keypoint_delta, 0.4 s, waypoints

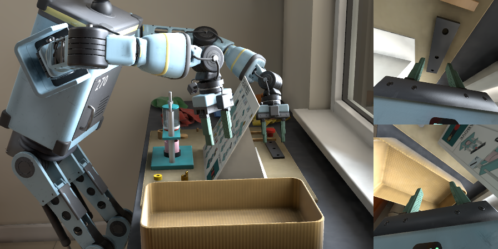R 73 441 1382, 14 98 -12, 66 0 75, 67. L 292 602 1844, 2 91 -40, 100 0 4, 53. Base. Camera 654, -1 28 96, 100 3 0

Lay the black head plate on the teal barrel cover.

R500500500 L500525499501500501501500501 B500500500
